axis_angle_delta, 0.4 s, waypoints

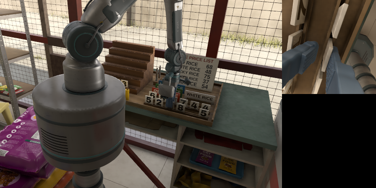R 343 -264 44, 0 0 -100, -100 -2 0, 20. Base. Camera -620 -513 594, 82 35 -45, 41 -91 5

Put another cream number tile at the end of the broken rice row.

position: 0.0 0.0 0.0; gripper: 0.0
base: 0.0 0.0 0.0
